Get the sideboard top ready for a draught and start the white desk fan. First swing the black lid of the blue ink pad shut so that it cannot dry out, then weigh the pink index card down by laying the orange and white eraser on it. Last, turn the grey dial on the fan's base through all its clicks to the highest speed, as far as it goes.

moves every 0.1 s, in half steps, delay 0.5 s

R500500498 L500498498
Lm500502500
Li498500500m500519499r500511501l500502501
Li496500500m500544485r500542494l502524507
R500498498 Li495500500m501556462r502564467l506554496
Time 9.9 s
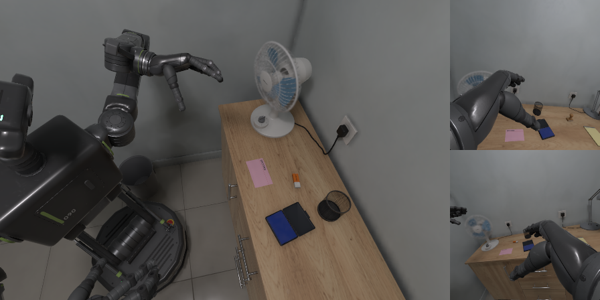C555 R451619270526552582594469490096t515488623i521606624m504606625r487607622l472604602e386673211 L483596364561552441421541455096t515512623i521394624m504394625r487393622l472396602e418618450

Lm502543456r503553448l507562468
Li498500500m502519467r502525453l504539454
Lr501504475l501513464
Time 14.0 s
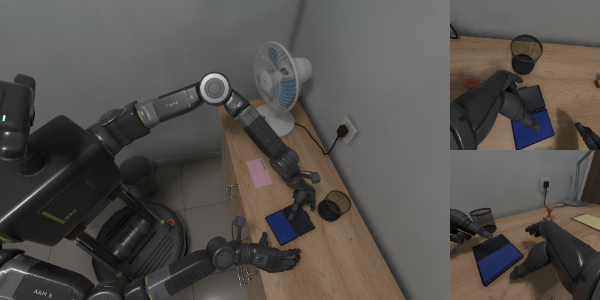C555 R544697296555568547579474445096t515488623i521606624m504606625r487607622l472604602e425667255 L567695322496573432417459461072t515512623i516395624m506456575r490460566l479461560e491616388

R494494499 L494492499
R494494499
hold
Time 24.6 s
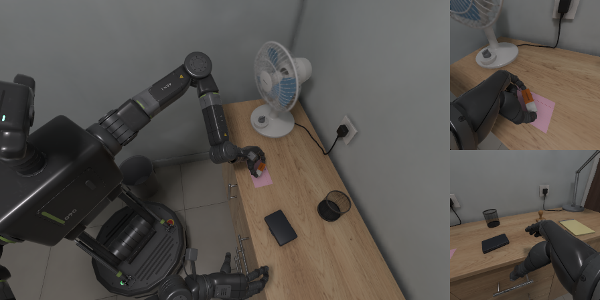C555 R514685280545568557589474461096t515488623i521606624m504606625r487607622l472604602e405656218 L534701370545586475451500413040t515493625i515421625m506455563r490457556l478459551e474625425

Lt500501500
Lt500502500i500498500
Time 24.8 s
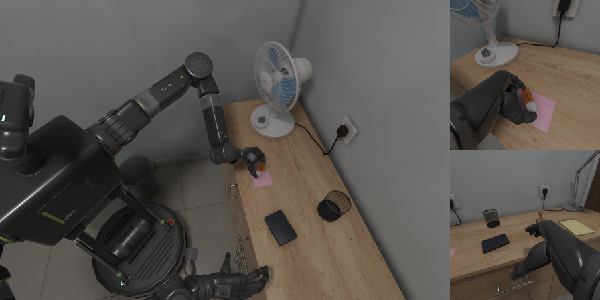C555 R514685280545568557589474461096t515488623i521606624m504606625r487607622l472604602e405656218 L535702370545586475450500413040t515493625i515421625m506455563r490457556l478459551e475625424

Lt500502500i500498500
L498498498t500506500i500492500m500501502r500501502l500501501
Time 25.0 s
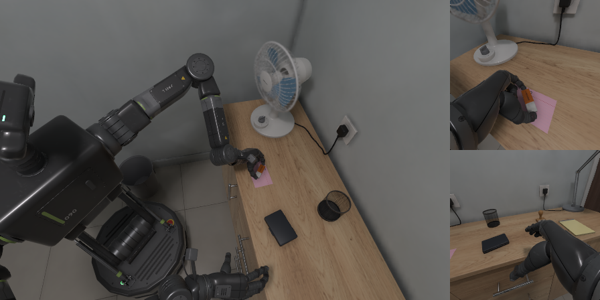C555 R514685280545568557589474461096t515488623i521606624m504606625r487607622l472604602e405656218 L535705370545586475450500413040t515493625i515421625m506455563r490457556l478459551e476625423

Li500489500m500501505r500503503l501502503
Lt500503500i500488500m500502507r500500505l501502505
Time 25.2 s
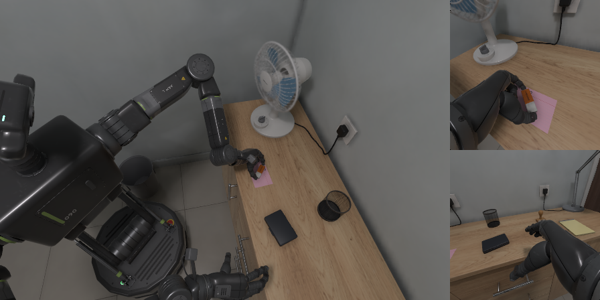C555 R514685280545568557589474461096t515488623i521606624m504606625r487607622l472604602e405656218 L535705371545586474450500413042t516494624i515419626m506455563r490457556l478459551e476625423

Lt500499500i500492499m500501507r500501503
L498488500i500499500m500500506r500500506
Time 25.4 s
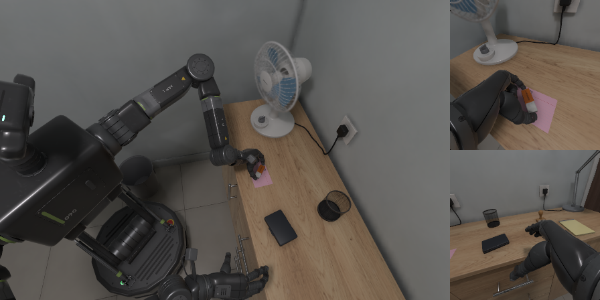C555 R514685280545568557589474461096t515488623i521606624m504606625r487607622l472604602e405656218 L535706371545586475450500413043t516495624i515419626m506455563r490457556l478459551e476625423

L498470500t499498500i500502500r500501505l500499503
L496452511500492498500t500496500i500506500m500500503r500500505l500500504
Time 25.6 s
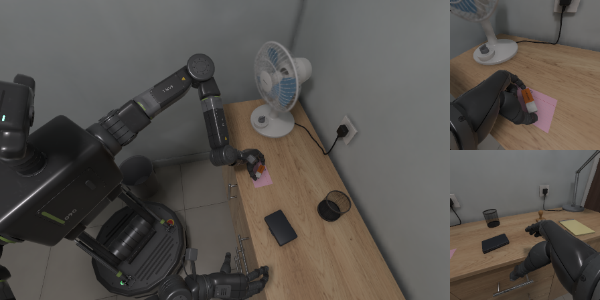C555 R514685280545568557589474461096t515488623i521606624m504606625r487607622l472604602e405656218 L534706370545586475450500413048t515498625i515415626m506455564r490458557l478459551e476625423

L497440531500480492500t500490500i500510500
L497442562499470488500t500489500i500512500m500500501r500500501
